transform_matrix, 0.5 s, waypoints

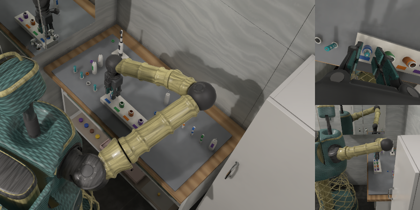R 589 -7 90, 0 1 -100, -28 -96 -1, 35. Base. Camera -406 -568 1688, 54 17 -82, 47 -88 13
matrix: 0.959 -0.284 0.005 0.589 -0.284 -0.959 0.006 -0.007 0.003 -0.007 -1.000 0.090; gripper: 0.035
base: 0.000 0.000 0.000

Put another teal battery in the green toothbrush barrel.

matrix: 0.959 -0.284 0.008 0.592 -0.284 -0.959 0.006 0.053 0.006 -0.008 -1.000 0.129
